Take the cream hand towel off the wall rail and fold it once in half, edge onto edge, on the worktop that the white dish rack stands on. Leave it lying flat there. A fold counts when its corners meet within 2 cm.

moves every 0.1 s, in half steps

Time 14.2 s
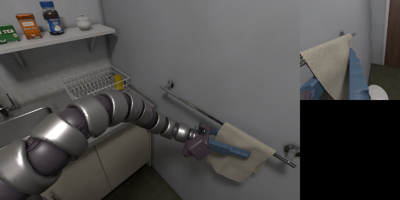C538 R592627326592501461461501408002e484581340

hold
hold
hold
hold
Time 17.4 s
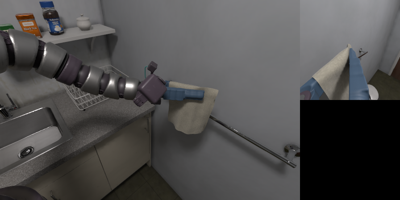C538 R545580356600507497498481402002e420538345

R440560566497482504500
R439560566497484504500
R440556566497484506500
R440554568497482504500
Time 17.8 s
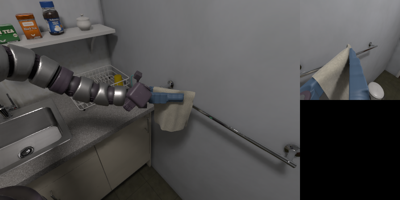C538 R531594371599509510511478403002e408549350

R440556566497482504500
R439564566497482504500
R442564560495480503500
R440566558495478503500
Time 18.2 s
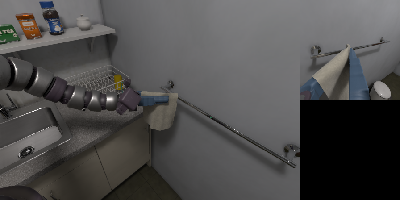C538 R518607385597510523525476406002e398561352

R441570554493476503500
R444572548491474502500
R442574548490472500500
R440578546490472500500
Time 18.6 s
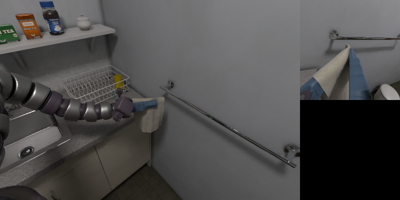C538 R505624397591513540542471414002e391575352

R442578546492472500500e514520535
R442576546491472502500e523518537
R435578553487468502500e515526525
R432568558486468497500e498538508
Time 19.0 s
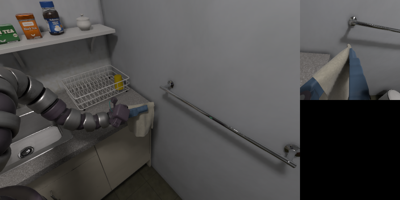C538 R492641407581517557559465427002e393581358

R440546558483472495500e492528498
R441532564477472492500e499504504
R441528564475472491500e505494507
R443524564475472491500e502492500
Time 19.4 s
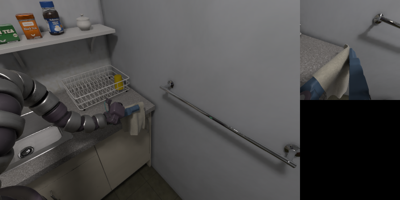C538 R478650421570521568568452445002e392584359

R443522564475472491500e506486503
R443520564475474493500e511484508
R446516561481480494500e508488512
R448514557487486495500
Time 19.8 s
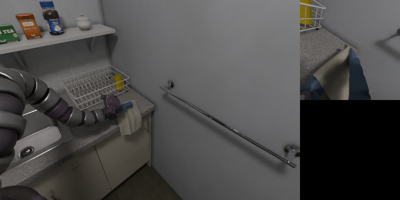C538 R466656435559529575572440466002e392581361

R446512559491488494500
R446512561491488494500
R448512557491488496500
R446510559493488497500
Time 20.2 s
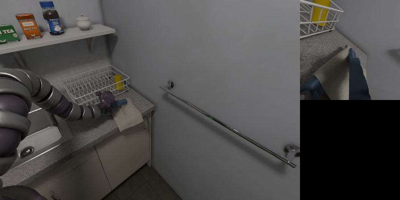C538 R455660448556532577571434476002e392582366

R446510557493488497500
R449510555493490495500
R460508541493492497500
R472504529494492499500
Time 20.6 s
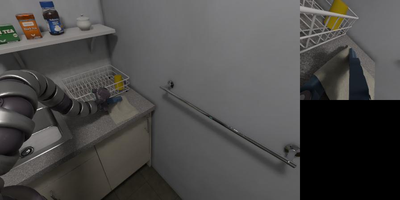C538 R444663459553534578570430483002e392583371

R485498513
R498496502500498500500
R500494498
R500494498
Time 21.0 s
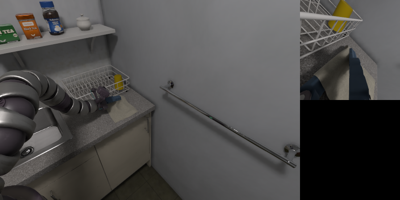C538 R443663462551535579570430485002e393584371

hold
hold
hold
R506484491504502501500
R514472482506504503500
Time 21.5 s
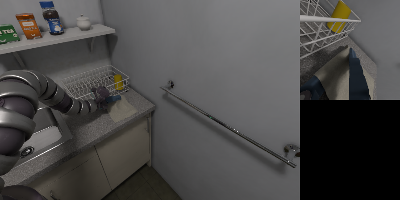C538 R443661461551534579571431484002e392583371

R522454470509508506500
R532438461513514509500
R539424455517518509500
R542416451518520512500
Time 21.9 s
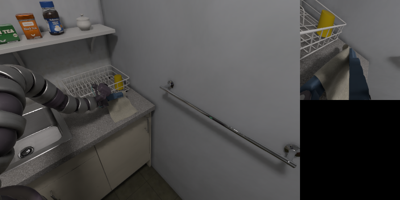C538 R450649453556530577573438471002e389576365

R544414443520520512500
R543412445520520512500e474452475
R543418445519520508500
R543418445517520505500
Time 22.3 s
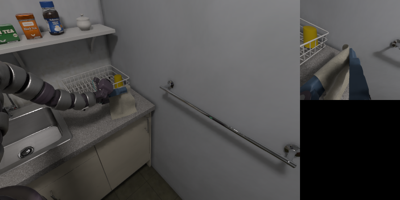C538 R460631442563525574573450455002e383566358

R544420441515520505500
R544418443515520505500
R544420443515520505500
R548422440515522505500
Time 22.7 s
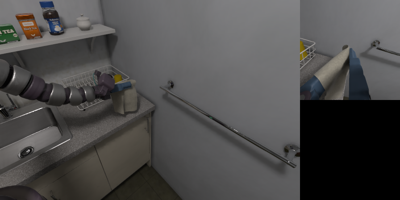C538 R470614430571520567569458440002e381557352

R551430435515522505500
R554444429516522503500e526452493
R562468422512522502500e533466498
R567496417508522502500e534490502
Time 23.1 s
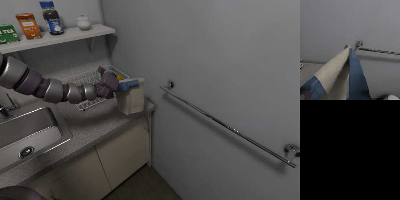C538 R483604415580517558560466427002e384548349

R566512419506520499500e537510509
R565524419504520499500e539518511
R559524426502518498500e537520511
R551520435504516501500e535518509
